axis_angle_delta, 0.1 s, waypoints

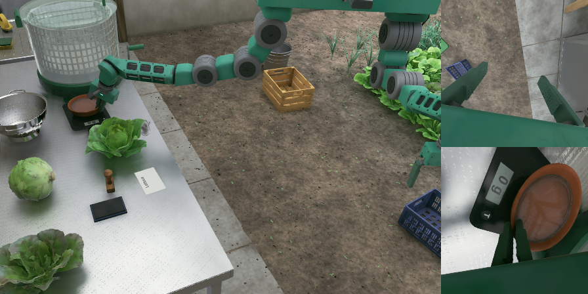R -28 -934 37, -9 -36 -93, -23 -90 37, 8. L 535 236 221, 0 0 -100, 0 -100 0, 104. Base. Camera 1423 -388 1040, -78 0 -63, -3 100 4

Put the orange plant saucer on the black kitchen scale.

right position: -0.7 -0.6 -1.3; rotation: -1.00 0.07 0.01 1.4; gripper: 0.0
left position: 0.0 -0.1 0.0
base: 0.1 0.0 0.0
